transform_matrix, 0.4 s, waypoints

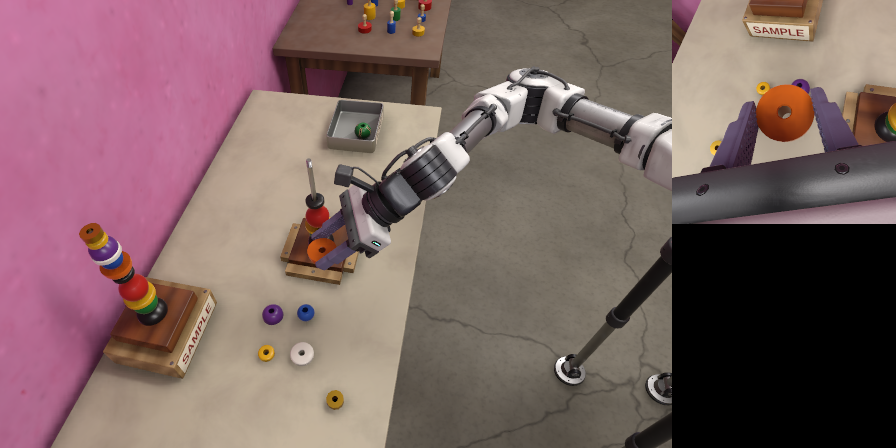R 825 120 963, 71 27 -65, 35 -94 0, 48. Base. Camera 665 562 1612, 18 -60 -78, -98 -20 -7
matrix: 0.606 0.350 0.714 0.825 0.225 -0.937 0.268 0.120 0.763 -0.001 -0.647 0.963; gripper: 0.048
base: 0.000 0.000 0.000

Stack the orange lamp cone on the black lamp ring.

matrix: 0.632 0.195 0.750 0.868 0.129 -0.981 0.147 0.002 0.764 0.004 -0.645 1.049; gripper: 0.039
